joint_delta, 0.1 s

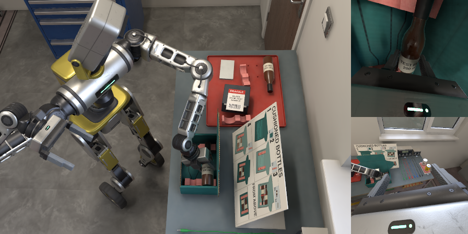R joints 28 100 37 129 -73 74 14, 333 -273 535, 88 26 -40, 40 -85 34, 110. L joints 85 16 -111 88 -124 73 -152, 527 79 41, 44 19 -88, 71 52 47, 51. Torso joints 444. Base. Camera 883 -395 1438, -38 36 -85, 76 64 -7

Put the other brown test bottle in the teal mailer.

R501499500500500501500500 L514502507523510518508510 B500500500
